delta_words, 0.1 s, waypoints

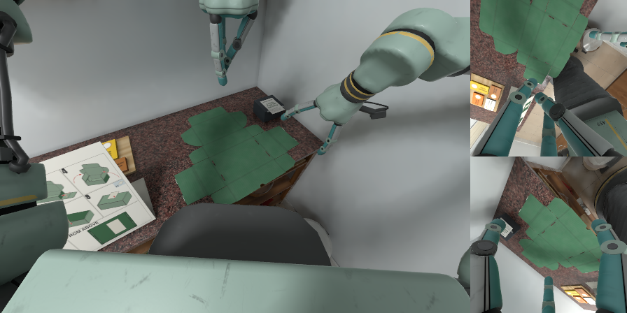R 222 314 344, -9 93 36, -72 18 -67, 142, tips 0 -82 147, 71 41 147, -71 41 147. L -10 159 353, 0 100 0, 100 0 -5, 34, tips 0 -18 142, 23 -18 157, -25 -14 157. Base. Head 3 54. Camera 1393, 0 81 59, 100 0 0

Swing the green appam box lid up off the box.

R right 0 tipaway 0 L near 1 tipaway 0 close 3t500485489i491505499m509505499 B501500500 E500499
